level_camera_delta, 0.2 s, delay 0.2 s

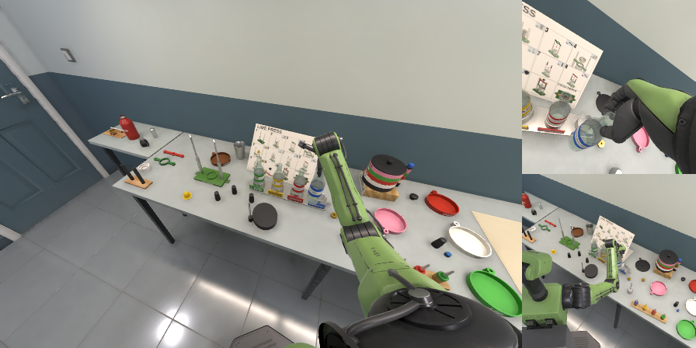R 258 500 542, 0 100 0, 64 0 76, 20, tips 15 27 124, 25 61 125, 6 63 125, -10 43 56. Base. Camera 783, 0 69 73, 100 0 0

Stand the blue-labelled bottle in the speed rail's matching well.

R547517547500505500485t503531488i496482492m500485493r500500500 B500500500
